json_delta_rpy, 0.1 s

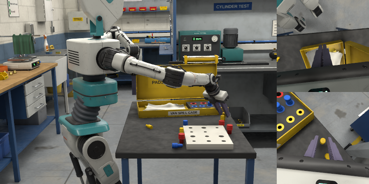R 641 -372 40, 56 10 -82, 18 -98 0, 33. L 310 45 125, 0 0 -100, 49 87 0, 3. Base. Camera -621 -1687 576, 47 85 -22, 87 -49 -3

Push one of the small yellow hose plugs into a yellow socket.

{"right": {"grip": 0.00}, "left": {"grip": 0.05}}
